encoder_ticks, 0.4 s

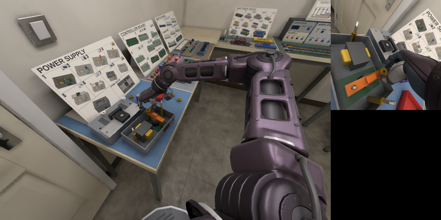R joints 110 59 -119 104 111 -42 -23, 494 -179 84, 0 -1 -100, 54 84 -1, 17, tips 13 25 105, 20 54 105, 5 54 105, -9 35 47, -18 35 43. Torso joints 601. Base. Head -31 46. Camera 120 -44 483, 60 -36 -72, -51 -86 0
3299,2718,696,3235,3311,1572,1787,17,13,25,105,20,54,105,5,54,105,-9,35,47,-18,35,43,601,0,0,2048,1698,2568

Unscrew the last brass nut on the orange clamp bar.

3171,2590,838,2955,3578,1193,1091,2,14,39,100,19,48,103,5,49,103,-9,35,47,-18,35,43,601,0,0,2048,1698,2568
